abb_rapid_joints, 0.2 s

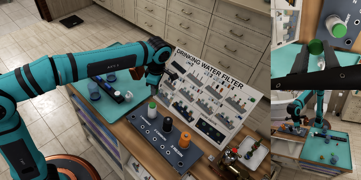R joints 29 2 98 1 80 -128, 602 -293 161, 1 1 -100, -99 -16 -1, 29. Camera 48 -571 844, 55 38 -74, 54 -84 -3
MoveAbsJ [28.6,1.8,97.7,0.6,80.3,-127.7], vmax, fine, tool0;
g_MoveTo 28.5;

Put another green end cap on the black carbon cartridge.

MoveAbsJ [35.8,1.4,97.5,-0.1,81.0,-148.7], vmax, fine, tool0;
g_MoveTo 0.0;
